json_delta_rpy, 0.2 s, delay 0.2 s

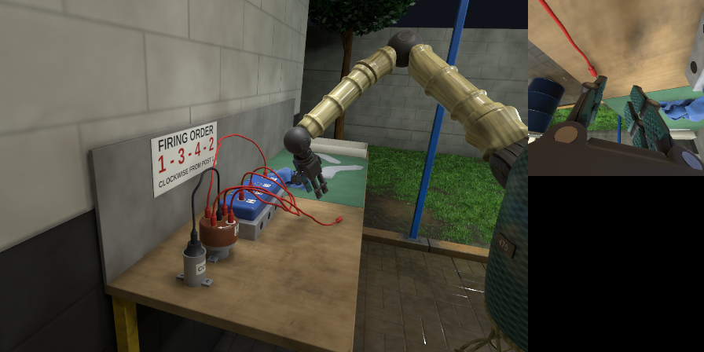R 568 -478 129, -34 -46 -82, 69 -71 11, 41. Camera 597 643 520, 14 -94 -31, -99 -16 5

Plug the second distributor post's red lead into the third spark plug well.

{"arm": {"position": {"x": -27.9, "y": -5.6, "z": -12.0}, "rotation": {"roll": -4.7, "pitch": 6.9, "yaw": 4.1}}}
